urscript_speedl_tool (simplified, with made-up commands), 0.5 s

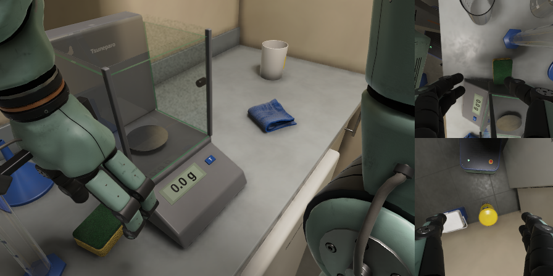R 675 267 278, 0 100 0, -51 0 86, 152, tips 0 -92 177, 15 90 178, -15 90 178. L -148 305 247, 9 99 11, -90 3 44, 84, tips 0 54 177, 15 -53 178, -15 -53 178. Camera 444, -1 61 79, 100 2 0

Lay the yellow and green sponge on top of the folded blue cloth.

right: speedl(in_tool([0.000, 0.000, 0.000, 0.00, 0.00, 0.00]), a=5)
right: rq_move(0)
right: set_thumb([0.000, 0.000, 0.000])
right: set_index([0.000, 0.000, 0.000])
right: set_middle([0.000, 0.000, 0.000])
left: speedl(in_tool([-0.007, 0.072, 0.060, -0.14, 0.07, -0.10]), a=5)
left: rq_move(116)
left: set_thumb([0.000, 0.000, 0.000])
left: set_index([0.000, 0.000, 0.000])
left: set_middle([0.000, 0.000, 0.000])
